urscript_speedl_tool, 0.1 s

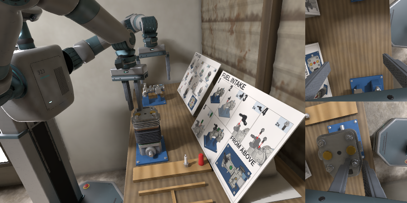R -105 302 670, 1 100 1, -96 1 30, 29. L -20 270 917, 0 100 -1, -100 0 -7, 126. Base. Camera 493, -5 39 92, 99 13 0

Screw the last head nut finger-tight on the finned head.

speedl(in_tool([0.000, -0.003, -0.012, 0.01, 0.00, -0.04]), a=5) # right
rq_move(198) # right
speedl(in_tool([0.000, 0.000, 0.000, 0.00, 0.00, 0.00]), a=5) # left
rq_move(4) # left
set_base([0.000, 0.000, 0.00])
